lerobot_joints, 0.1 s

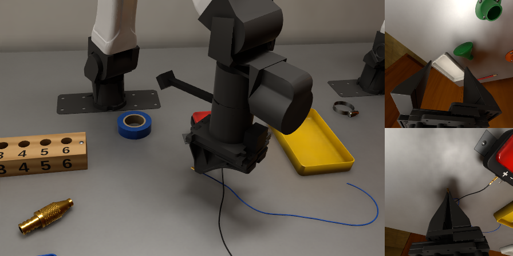R joints 29 11 113 54 90 -11, 302 -174 31, 3 1 -100, -65 76 -1, 1. L joints -9 -7 110 57 83 24, 348 309 133, 37 -6 -93, -48 84 -24, 75. Camera 739 -317 453, -77 22 -60, 22 97 8
{"right_j1.pos": 29.4, "right_j2.pos": 11.3, "right_j3.pos": 112.8, "right_j4.pos": 54.2, "right_j5.pos": 90.2, "right_j6.pos": -11.1, "right_grip.pos": 2, "left_j1.pos": -9.2, "left_j2.pos": -7.4, "left_j3.pos": 109.8, "left_j4.pos": 56.9, "left_j5.pos": 83.4, "left_j6.pos": 23.7, "left_grip.pos": 100}

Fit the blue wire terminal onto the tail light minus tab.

{"right_j1.pos": 29.8, "right_j2.pos": 11.3, "right_j3.pos": 109.5, "right_j4.pos": 57.2, "right_j5.pos": 90.2, "right_j6.pos": -4.0, "right_grip.pos": 0, "left_j1.pos": -9.2, "left_j2.pos": -7.4, "left_j3.pos": 109.8, "left_j4.pos": 56.9, "left_j5.pos": 83.4, "left_j6.pos": 23.7, "left_grip.pos": 100}
